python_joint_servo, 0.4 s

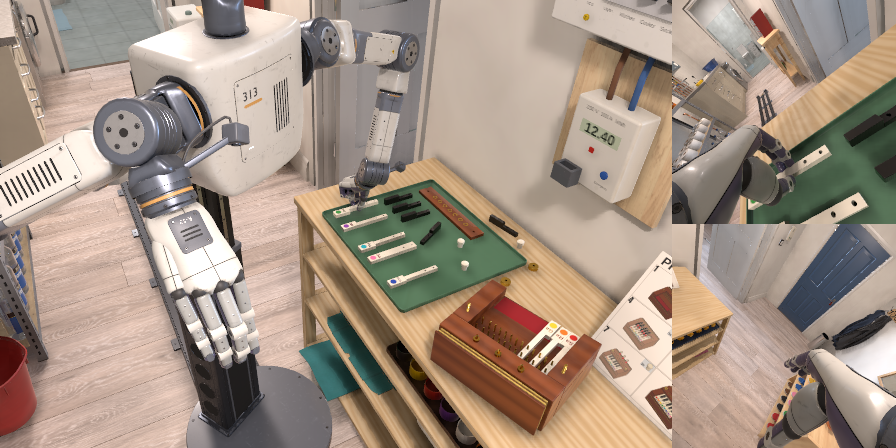R joints 116 95 -83 132 -101 94 -127, 390 -410 577, 0 0 -100, 94 -34 0, 96, tips 15 -12 123, 21 106 124, 4 106 125, -13 107 122, -28 104 102. L joints 22 74 -108 99 50 -56 -156, 30 508 37, -4 3 -100, 87 -49 -4, 8, tips 15 -33 124, 23 -55 125, 7 -56 125, -10 -40 60, -21 -39 55. Torso joints 912. Base. Camera 741 -712 1056, -43 66 -61, 84 55 0
right.servo_j([2.019, 1.658, -1.455, 2.303, -1.759, 1.648, -2.216])
right.gripper.move(0.096)
right.move_thumb(0.015, -0.012, 0.123)
right.move_index(0.021, 0.106, 0.124)
right.move_middle(0.004, 0.106, 0.125)
right.move_ring(-0.013, 0.107, 0.122)
right.move_little(-0.028, 0.104, 0.102)
left.servo_j([0.389, 1.296, -1.891, 1.720, 0.878, -0.977, -2.728])
left.gripper.move(0.008)
left.move_thumb(0.015, -0.033, 0.124)
left.move_index(0.023, -0.055, 0.125)
left.move_middle(0.007, -0.056, 0.125)
left.move_ring(-0.010, -0.040, 0.060)
left.move_little(-0.021, -0.039, 0.055)
torso.move(0.912)
base.move(0.000, 0.000, 0.000)

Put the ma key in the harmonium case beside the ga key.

right.servo_j([2.019, 1.656, -1.456, 2.302, -1.760, 1.647, -2.215])
left.servo_j([0.545, 1.541, -1.748, 1.993, 1.186, -1.177, -2.744])
left.gripper.move(0.000)
left.move_thumb(0.017, -0.050, 0.119)
left.move_index(0.022, -0.047, 0.122)
left.move_middle(0.006, -0.048, 0.121)
left.move_ring(-0.010, -0.041, 0.057)
left.move_little(-0.021, -0.040, 0.053)
